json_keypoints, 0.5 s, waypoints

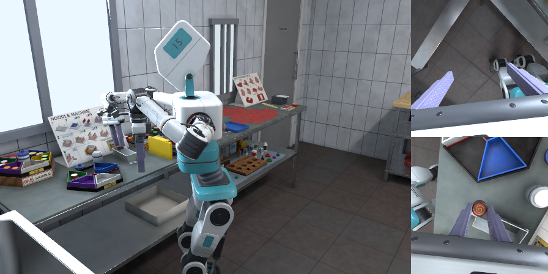R 436 -243 984, -16 14 -98, 71 -67 -22, 35. L 300 320 1106, 0 0 -100, 0 -100 0, 128. Base. Camera 250 1572 1626, -15 -93 -32, -99 16 0
{"right": {"points": [455.6, -260.1, 1100.8, 416.6, -224.3, 989.7, 455.4, -261.3, 977.8]}, "left": {"points": [300.4, 319.7, 1225.8, 300.4, 245.8, 1105.7, 300.4, 393.8, 1105.9]}, "base": [0.0, 0.0, 0.000]}

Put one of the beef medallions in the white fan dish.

{"right": {"points": [509.9, -79.3, 1085.2, 455.8, -44.5, 980.4, 499.1, -72.2, 962.9]}, "left": {"points": [300.3, 319.7, 1225.9, 300.3, 245.7, 1105.9, 300.3, 393.7, 1106.0]}, "base": [-0.1, 0.0, 0.000]}
